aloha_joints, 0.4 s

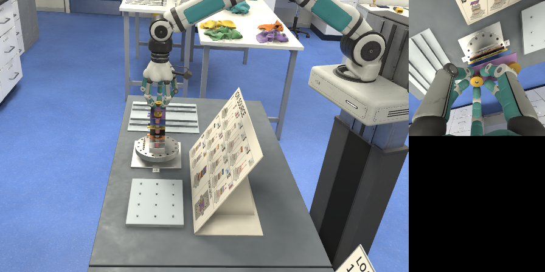R joints 15 51 69 0 60 -12, 710 -174 192, 0 0 -100, 100 -6 0, 32, tips 0 -24 147, 23 -8 147, 14 19 147, -14 19 146, -23 -8 147. Torso joints 803. Base. Camera 1068 1027 793, -35 -79 -50, -93 37 8
[0.262, 0.889, 1.199, -0.001, 1.047, -0.206, 0.20, 0.000, -0.024, 0.147, 0.023, -0.008, 0.147, 0.014, 0.019, 0.147, -0.014, 0.019, 0.146, -0.023, -0.008, 0.147, 0.803, 0.000, 0.000, 0.000]

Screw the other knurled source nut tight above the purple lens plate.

[0.263, 0.891, 1.196, 0.003, 1.050, -1.066, 0.20, 0.000, -0.024, 0.147, 0.023, -0.008, 0.147, 0.014, 0.019, 0.147, -0.014, 0.020, 0.147, -0.023, -0.008, 0.147, 0.803, 0.000, 0.000, 0.000]
